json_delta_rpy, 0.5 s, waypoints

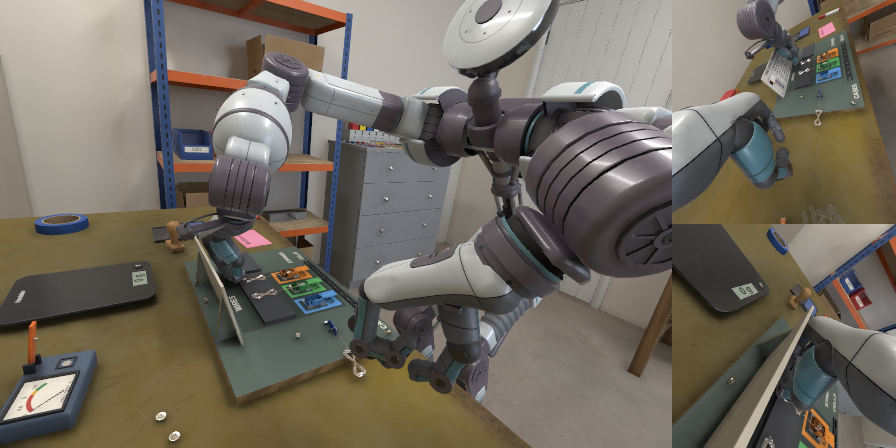R 752 -91 24, -26 -5 -96, 17 -99 1, 0, tips 24 47 134, 28 67 136, 9 53 88. L 694 340 106, 0 0 -100, -50 87 0, 3, tips 24 -42 133, 27 -76 136, 9 -54 93. Base. Camera 918 526 357, -53 -79 -31, -84 53 9

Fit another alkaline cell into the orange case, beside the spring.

{"right": {"position": {"x": -27.9, "y": 6.9, "z": 20.0}, "rotation": {"roll": -4.0, "pitch": -3.3, "yaw": -22.1}, "thumb": {"thumb_x": 1.3, "thumb_y": 7.4, "thumb_z": -3.8}, "index": {"index_x": 1.1, "index_y": -6.7, "index_z": -4.2}, "middle": {"middle_x": 0.0, "middle_y": 0.2, "middle_z": -8.0}}, "left": {"rotation": {"roll": -0.1, "pitch": 0.1, "yaw": 0.0}, "grip": 0.03, "thumb": {"thumb_x": 0.1, "thumb_y": -0.1, "thumb_z": 0.0}, "index": {"index_x": -0.8, "index_y": -0.3, "index_z": 0.0}, "middle": {"middle_x": 0.0, "middle_y": -0.1, "middle_z": -0.3}}}
